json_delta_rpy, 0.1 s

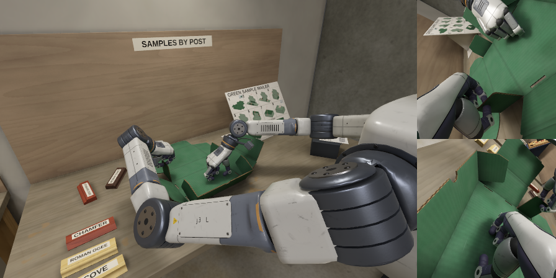R 568 92 -3, 1 -2 -100, 8 100 -2, 25, tips 16 19 106, 17 74 105, 6 44 73, -10 41 65, -21 40 59. L 704 267 57, 39 -2 -92, -12 99 -7, 0, tips 18 -37 106, 20 -51 108, 6 -44 66, -10 -41 59, -21 -40 53. Base. Camera -16 465 508, 78 -45 -43, -52 -86 -5

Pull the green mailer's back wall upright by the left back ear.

{"right": {"grip": 0.29}, "left": {"position": {"x": -6.6, "y": -1.2, "z": 3.5}, "rotation": {"roll": 0.4, "pitch": -0.5, "yaw": 0.2}}}
